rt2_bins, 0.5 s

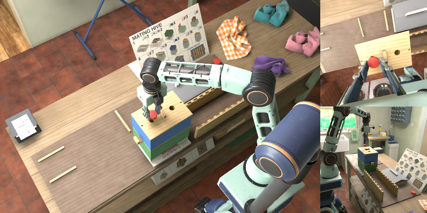R 437 266 1177, -1 0 -100, 2 -100 0, 38. Base. Camera -150 660 2403, 41 -30 -86, -57 -82 2

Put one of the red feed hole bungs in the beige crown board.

0 127 131 116 128 128 128 203 128 128 128
